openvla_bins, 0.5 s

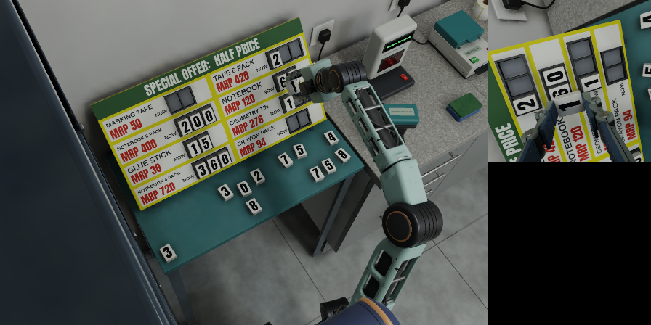R 144 -213 1384, -31 -7 95, 39 90 19, 41. Base. Camera 1334, 2 -48 -87

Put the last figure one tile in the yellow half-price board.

125 61 143 163 112 138 59 128 128 128
